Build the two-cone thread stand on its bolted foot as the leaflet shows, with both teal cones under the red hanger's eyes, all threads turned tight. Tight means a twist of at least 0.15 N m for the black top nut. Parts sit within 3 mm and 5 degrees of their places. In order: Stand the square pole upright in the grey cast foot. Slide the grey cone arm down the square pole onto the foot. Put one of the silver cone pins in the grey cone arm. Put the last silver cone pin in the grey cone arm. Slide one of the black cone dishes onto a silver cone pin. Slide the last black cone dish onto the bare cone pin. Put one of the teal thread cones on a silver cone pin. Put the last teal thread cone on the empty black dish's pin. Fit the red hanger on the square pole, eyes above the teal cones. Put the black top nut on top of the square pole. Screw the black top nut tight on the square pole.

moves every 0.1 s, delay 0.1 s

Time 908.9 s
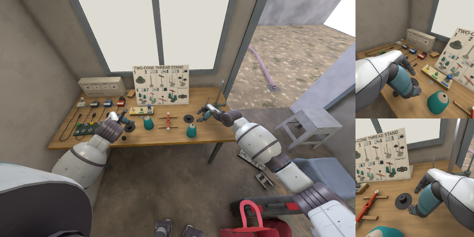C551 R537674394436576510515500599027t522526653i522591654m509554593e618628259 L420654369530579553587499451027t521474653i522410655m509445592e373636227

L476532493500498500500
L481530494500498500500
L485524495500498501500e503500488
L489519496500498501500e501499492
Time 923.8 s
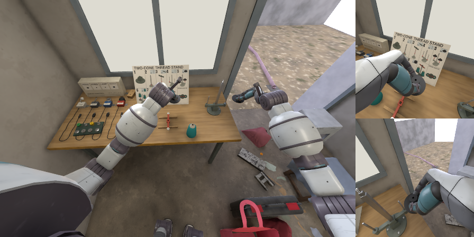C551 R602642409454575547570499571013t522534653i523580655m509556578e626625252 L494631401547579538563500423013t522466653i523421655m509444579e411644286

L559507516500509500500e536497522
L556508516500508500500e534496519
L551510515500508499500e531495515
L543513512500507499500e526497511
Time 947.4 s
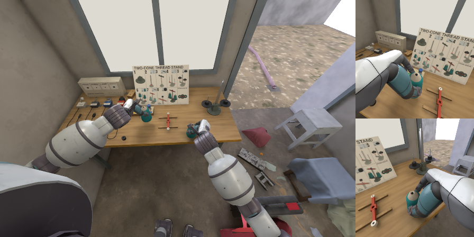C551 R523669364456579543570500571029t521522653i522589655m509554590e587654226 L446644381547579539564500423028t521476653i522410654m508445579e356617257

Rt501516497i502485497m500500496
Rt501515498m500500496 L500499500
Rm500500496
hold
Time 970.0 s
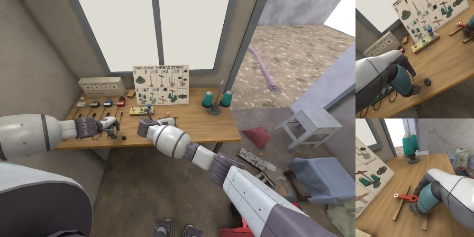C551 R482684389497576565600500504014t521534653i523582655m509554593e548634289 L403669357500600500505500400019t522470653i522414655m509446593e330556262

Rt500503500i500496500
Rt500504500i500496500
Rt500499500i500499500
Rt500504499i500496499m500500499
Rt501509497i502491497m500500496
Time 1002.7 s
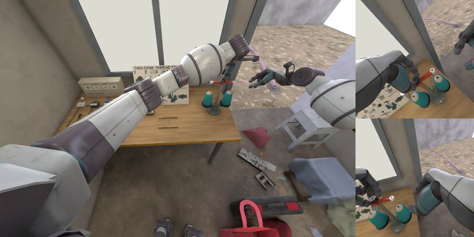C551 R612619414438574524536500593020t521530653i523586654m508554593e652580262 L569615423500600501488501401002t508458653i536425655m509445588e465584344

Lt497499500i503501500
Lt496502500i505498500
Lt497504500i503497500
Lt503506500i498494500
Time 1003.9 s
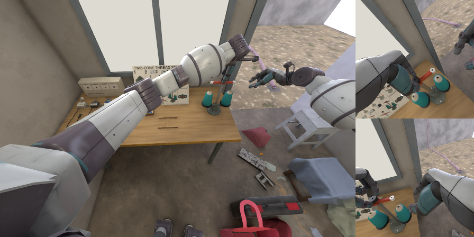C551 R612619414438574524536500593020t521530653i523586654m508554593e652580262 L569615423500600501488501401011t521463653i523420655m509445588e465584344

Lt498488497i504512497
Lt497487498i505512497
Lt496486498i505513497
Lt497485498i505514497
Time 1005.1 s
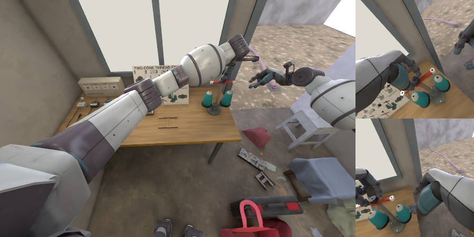C551 R612619414438574524536500593020t521530653i523586654m508554593e652580262 L569615423500600501488501401001t502457653i542426655m509445588e465584344

Lt514510500i486491500
Lt517508500i485493500
Lt512502500i490499500
Lt506494499i496507499
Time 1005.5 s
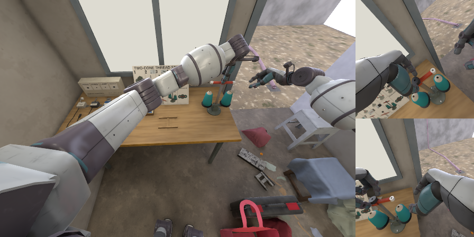C551 R612619414438574524536500593020t521530653i523586654m508554593e652580262 L569615423500600501488501401016t519467653i526416655m509445588e465584344

Lt502488498i499512498
Lt502487498i501513498
Lt498488497i502512497
Lt497488497i503512497
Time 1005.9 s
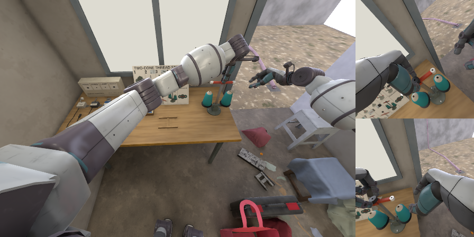C551 R612619414438574524536500593020t521530653i523586654m508554593e652580262 L569615423500600501488501401011t521464653i524420655m509445588e465584344

Lt496487497i504512496
Lt496486498i505512497
Lt497485498i506513497
Lt498484498i505513497
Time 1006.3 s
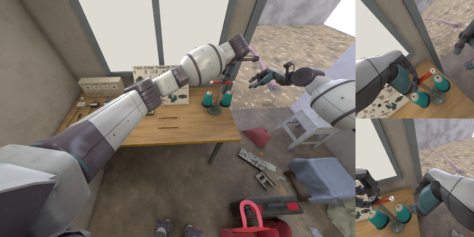C551 R612619414438574524536500593020t521530653i523586654m508554593e652580262 L569615423500600501488501401008t513462653i529422655m509445588e465584344

Lt499484498i503514497
Lt501485498i501514496
Lt503486498
Lt497499500i504501500
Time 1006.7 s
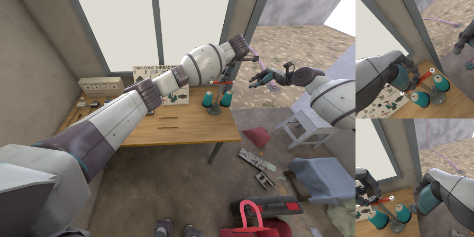C551 R612619414438574524536500593020t521530653i523586654m508554593e652580262 L569615423500600501488501401000t506456653i537427655m509445588e465584344

Lt496502500i505498500
Lt498504500i503497500
Lt504507500i497493500
Lt512510500i489491500
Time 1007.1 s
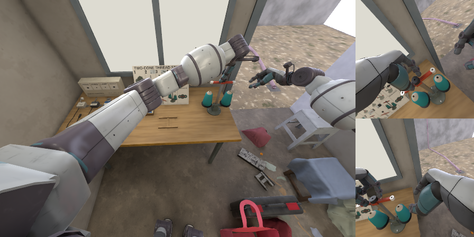C551 R612619414438574524536500593020t521530653i523586654m508554593e652580262 L569615423500600501488501401003t503458653i541425655m509445588e465584344

Lt516509500i484492500
Lt514505500i487497500
Lt508497499i493504499
Lt504490498i499510498
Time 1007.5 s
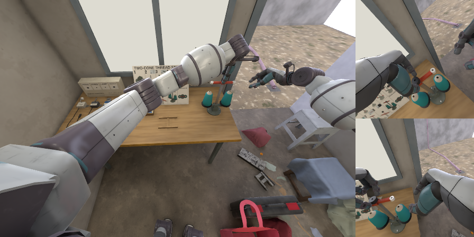C551 R612619414438574524536500593020t521530653i523586654m508554593e652580262 L569615423500600501488501401016t520467653i525417655m509445588e465584344

Lt502487498i501513498
Lt499488498i502512498
Lt498488498
L500501500t497488498i504512497
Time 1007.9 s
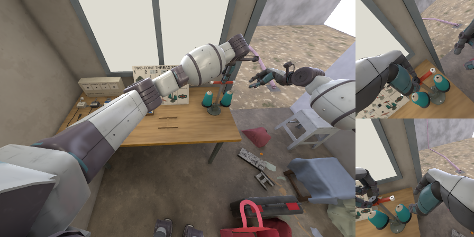C551 R613619414438574524536500593020t521530653i523586654m508554593e652580262 L569615423500600501488501401011t521464653i524421655m509445588e465584344

Lt496487497i505512496
Lt496486497i506513496
Lt497485498i505514497
Lt499484498i504514497
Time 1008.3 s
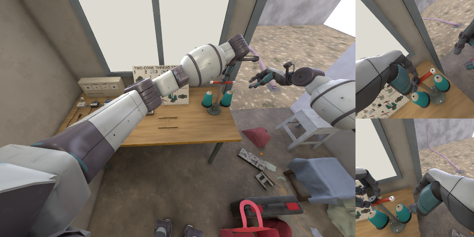C551 R612619414438574524536500593020t521530653i523586654m508554593e652580262 L569615423500600501488501401007t512461653i531423654m509445588e465584344

Lt500484499i502514497
Li500513497
Lt497498500i503501500
Lt496502500i505498500
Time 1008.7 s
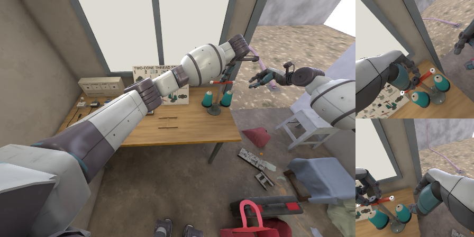C551 R612619414438574524536500593020t521530653i523586654m508554593e652580262 L569615423500600501488501401000t506455653i538429655m509445588e465584344

Lt497503500i504496500
Lt501506500i499494500
Lt509509500i492491500
Lt515510500i485491500
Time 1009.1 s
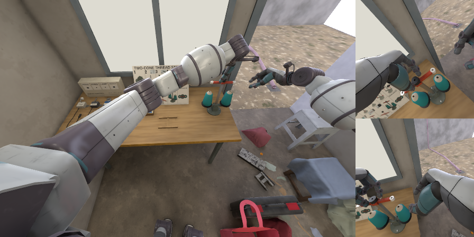C551 R612619414438574524536500593020t521530653i523586654m508554593e652580262 L569615423500600501488501401005t504459653i540423655m509445588e465584344

Lt516507500i485494500
Lt510501499i490501499
Lt505493499i497508499
Lt502487498i500513498
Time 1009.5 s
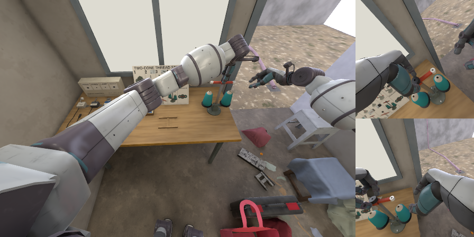C551 R612619414438574524536500593020t521530653i523586654m508554593e652580262 L569615423500600501488501401014t521466653i524418654m509445588e465584344

Lt499488498i502513498
hold
Lt497488497i503512497
Lt497487497i505512496
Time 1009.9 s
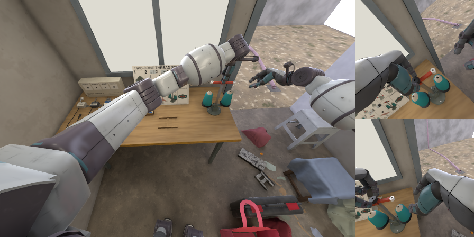C551 R612619414438574524536500593020t521530653i523586654m508554593e652580262 L569615423500600501488501401011t520464653i524421655m509445588e465584344

Lt496486497i506513496
Lt496485498i505513497
Lt497484498i504513497
Lt499484498i503514497
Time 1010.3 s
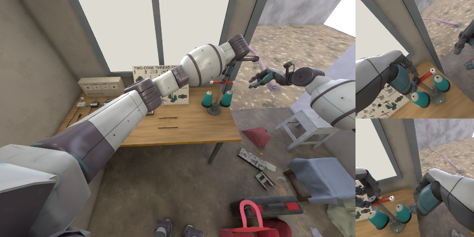C551 R612619414438574524536500593020t521530653i523586654m508554593e652580262 L569615423500600501488501401006t511461653i532424655m509445588e465584344

Lt501484499i501514497
Lt497497500i503503500
Lt497500500i504499500
Lt497502500i505498500
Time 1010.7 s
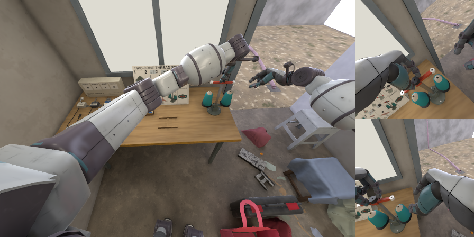C551 R612619414438574524536500593020t521530653i523586654m508554593e652580262 L569615423500600501488501401000t504456653i539428655m509445588e465584344

Lt499504500i501496500
Lt506508500i495493500
Lt513509500i487491500
Lt516508500i484492500
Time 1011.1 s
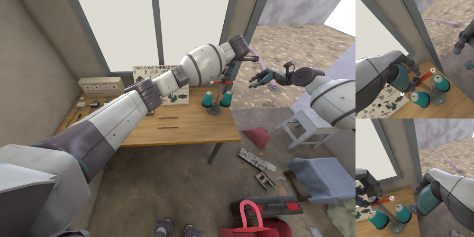C551 R612619414438574524536500593020t521530653i523586654m508554593e652580262 L569615423500600501488501401008t506462653i538422655m509445588e465584344

Lt512503499i488497499
Lt507496499i494505499
Lt503489498i499511498
Lt502487498i501513498
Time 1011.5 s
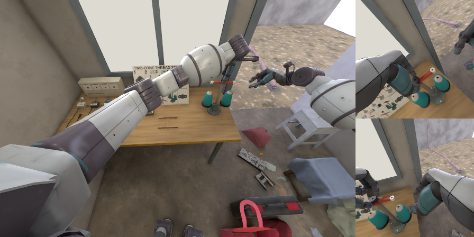C551 R612619414438574524536500593020t521530653i523586654m508554593e652580262 L569615423500600501488501401012t521465653i523419654m509445588e465584344

Lt499489498i502512498
Lt498489498i503512497
Lt497488498i505512497
L500501500t496487498i505512497
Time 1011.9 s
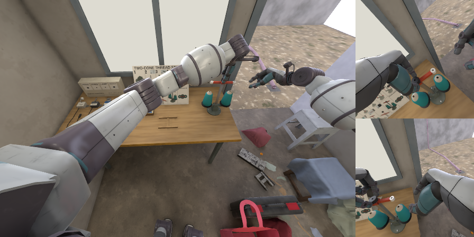C551 R612619414438574524536500593020t521530653i523586654m508554593e652580262 L569615423500600501488501401010t519464653i525421655m509445588e465584344

Lt496485498i506513497
Lt497485497i505514496
Lt498484498i504515497
Lt500485498i501514496
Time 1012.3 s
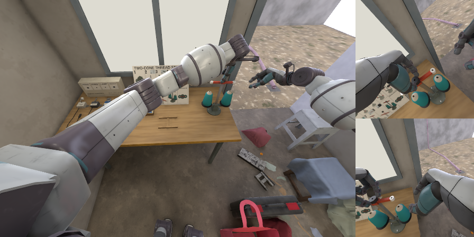C551 R612619414438574524536500593020t521530653i523586654m508554593e652580262 L569615423500600501488501401005t510459653i534424655m509445588e465584344

Lt502486499i499513497
Lt497499500i503501500
Lt496502500i505498500
Lt498503500i504497500
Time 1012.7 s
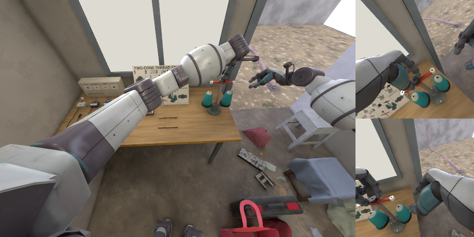C551 R612619414438574524536500593020t521530653i523586654m508554593e652580262 L569615423500600501488501401000t503456653i539428655m509445588e465584344

Lt503506500i498494500
Lt511509500i490491500
Lt516510500i485491500
Lt515506500i486495500
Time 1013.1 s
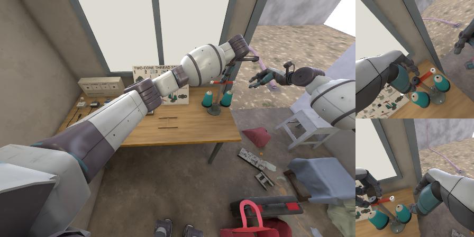C551 R612619414438574524536500593020t521530653i523586654m508554593e652580262 L569615423500600501488501401011t510463653i534419655m509445588e465584344

Lt509499499i492502499
Lt504491498i497509498
Lt502487498i501513498
Lt499488498i502512498
